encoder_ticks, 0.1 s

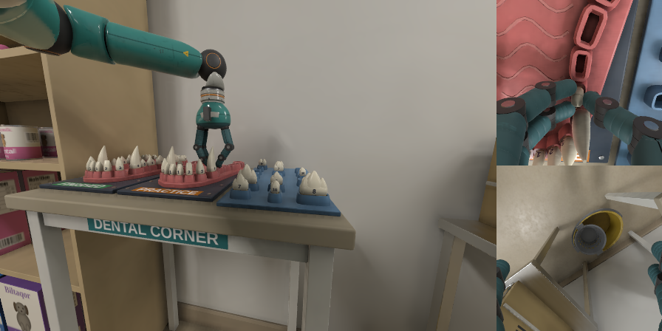R joints 142 58 -79 102 121 -98 -13, 433 -72 196, 0 0 -100, 0 100 0, 126, tips 0 -75 146, 12 74 147, -12 74 147. L joints 125 115 -98 116 -76 85 -31, 399 441 35, 0 -1 -100, 55 -83 1, 5, tips 0 11 146, 12 -11 147, -12 -11 147. Torso joints 378. Base. Head 46 8. Camera 159 66 88, 69 71 -14, 72 -70 0
3667,2711,1154,3204,3423,936,1898,126,0,-75,146,12,74,147,-12,74,147,3465,3352,938,3366,1182,3010,1699,5,0,11,146,12,-11,147,-12,-11,147,378,0,0,2048,2569,2142

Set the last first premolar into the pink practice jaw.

3667,2710,1154,3204,3423,936,1898,126,0,-75,146,12,74,147,-12,74,147,3462,3351,937,3366,1181,3006,1698,3,0,11,146,12,-11,147,-12,-11,147,378,0,0,2048,2569,2142
